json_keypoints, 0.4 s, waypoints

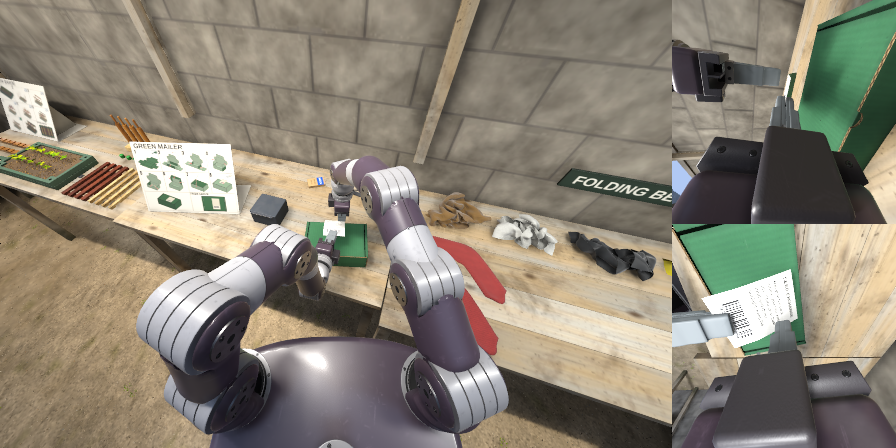R 580 -21 980, 8 0 -100, 100 -5 8, 0. L 508 12 972, 95 -24 -21, -21 4 -98, 0. Base. Head 0 51. Camera 19 0 1651, 62 0 -78, 0 -100 0
{"right": {"points": [571.1, -20.5, 1099.8, 570.2, -20.2, 979.3, 590.1, -21.3, 980.9]}, "left": {"points": [394.5, 41.3, 997.5, 506.1, 12.3, 962.6, 510.2, 11.6, 982.3]}, "base": [0.0, 0.0, 0.000], "head": [0.001, 0.899]}

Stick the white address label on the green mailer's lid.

{"right": {"points": [571.1, -20.6, 1099.7, 570.2, -20.5, 979.3, 590.1, -21.5, 980.8]}, "left": {"points": [385.0, 22.3, 981.6, 498.4, -8.9, 956.0, 501.1, -9.0, 975.8]}, "base": [0.1, 0.2, 0.000], "head": [-0.001, 0.899]}
